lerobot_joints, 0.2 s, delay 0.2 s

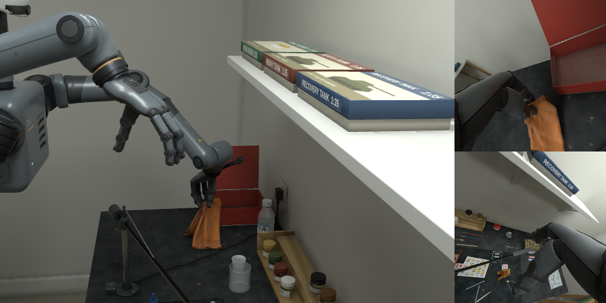R joints 62 128 -45 97 -74 74 -158, 447 -482 539, -1 -1 -100, 91 -43 0, 96, tips 17 -13 122, 29 106 123, 6 107 125, -18 107 121. L joints 91 35 -115 71 106 -85 170, 613 221 122, 7 -9 -99, 54 -83 11, 0, tips 16 -35 124, 24 -53 126, 6 -52 125, -13 -47 121. Torso joints 694. Base. Camera 486 -1364 822, 11 94 -31, 99 -11 3
{"right_j1.pos": 62.1, "right_j2.pos": 128.5, "right_j3.pos": -45.2, "right_j4.pos": 97.1, "right_j5.pos": -73.7, "right_j6.pos": 74.4, "right_j7.pos": -158.4, "right_grip.pos": 100, "right_thumb_x.pos": 16.9, "right_thumb_y.pos": -12.7, "right_thumb_z.pos": 121.9, "right_index_x.pos": 29.1, "right_index_y.pos": 106.0, "right_index_z.pos": 123.5, "right_middle_x.pos": 5.6, "right_middle_y.pos": 107.0, "right_middle_z.pos": 124.6, "right_ring_x.pos": -18.0, "right_ring_y.pos": 106.8, "right_ring_z.pos": 121.1, "left_j1.pos": 90.9, "left_j2.pos": 35.3, "left_j3.pos": -114.6, "left_j4.pos": 70.8, "left_j5.pos": 106.0, "left_j6.pos": -84.6, "left_j7.pos": 169.7, "left_grip.pos": 0, "left_thumb_x.pos": 15.6, "left_thumb_y.pos": -35.5, "left_thumb_z.pos": 124.3, "left_index_x.pos": 23.9, "left_index_y.pos": -52.6, "left_index_z.pos": 125.6, "left_middle_x.pos": 5.6, "left_middle_y.pos": -52.2, "left_middle_z.pos": 125.1, "left_ring_x.pos": -12.6, "left_ring_y.pos": -47.4, "left_ring_z.pos": 121.0, "t1.pos": 693.9, "forward.pos": 0.0, "left.pos": 0.0, "turn_left.pos": 0.0}

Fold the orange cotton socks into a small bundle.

{"right_j1.pos": 62.0, "right_j2.pos": 128.4, "right_j3.pos": -45.1, "right_j4.pos": 97.2, "right_j5.pos": -73.8, "right_j6.pos": 74.5, "right_j7.pos": -158.3, "right_grip.pos": 100, "right_thumb_x.pos": 16.8, "right_thumb_y.pos": -12.7, "right_thumb_z.pos": 121.9, "right_index_x.pos": 29.1, "right_index_y.pos": 105.9, "right_index_z.pos": 123.5, "right_middle_x.pos": 5.6, "right_middle_y.pos": 107.0, "right_middle_z.pos": 124.6, "right_ring_x.pos": -18.0, "right_ring_y.pos": 106.8, "right_ring_z.pos": 121.1, "left_j1.pos": 94.4, "left_j2.pos": 42.3, "left_j3.pos": -112.3, "left_j4.pos": 78.2, "left_j5.pos": 107.1, "left_j6.pos": -79.7, "left_j7.pos": 169.9, "left_grip.pos": 0, "left_thumb_x.pos": 21.6, "left_thumb_y.pos": -73.0, "left_thumb_z.pos": 106.6, "left_index_x.pos": 21.7, "left_index_y.pos": -30.1, "left_index_z.pos": 114.7, "left_middle_x.pos": 5.6, "left_middle_y.pos": -40.7, "left_middle_z.pos": 118.7, "left_ring_x.pos": -12.1, "left_ring_y.pos": -47.0, "left_ring_z.pos": 120.7, "t1.pos": 694.5, "forward.pos": 0.0, "left.pos": 0.0, "turn_left.pos": 0.0}
